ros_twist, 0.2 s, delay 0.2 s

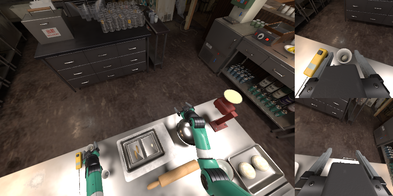R 463 -411 129, 67 -30 -68, -12 -95 30, 80. L 512 285 31, 70 25 -67, 33 -94 -1, 70. Base. Camera 261 -31 820, 47 -23 -85, -45 -89 0

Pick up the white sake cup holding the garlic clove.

right_twist: {linear: {x: 0.000, y: 0.000, z: 0.000}, angular: {x: 0.00, y: 0.00, z: 0.00}}
right_gripper: {position: 0.080}
left_twist: {linear: {x: 0.000, y: 0.000, z: 0.000}, angular: {x: 0.00, y: 0.00, z: 0.00}}
left_gripper: {position: 0.070}
cmd_vel: {linear: {x: 0.000, y: 0.000}, angular: {z: 0.00}}
